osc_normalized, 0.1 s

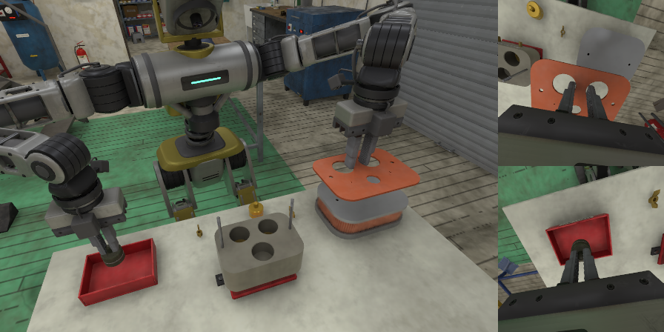R 312 -295 98, -1 0 -100, 14 99 0, 10. L 434 193 216, 0 0 -100, 14 99 0, 22. Base. Camera 734 -176 521, -74 33 -59, 43 90 -3

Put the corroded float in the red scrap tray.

[0.000, 0.000, 0.000, 0.000, 0.000, 0.000, 1.00, 0.000, 0.000, 0.000, 0.000, 0.000, 0.000, 1.00, 0.000, 0.000, 0.000]
